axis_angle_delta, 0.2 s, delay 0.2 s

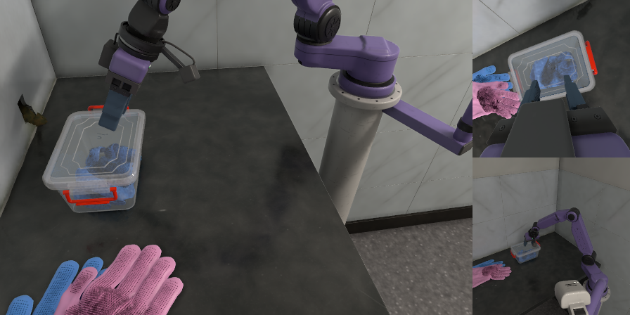R 556 -91 147, 42 -17 -89, -56 -82 -11, 50. Camera 680 452 495, -44 -62 -65, -83 56 2

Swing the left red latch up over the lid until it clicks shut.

position: 2.1 9.2 -1.0; rotation: -0.88 0.07 -0.47 11.0
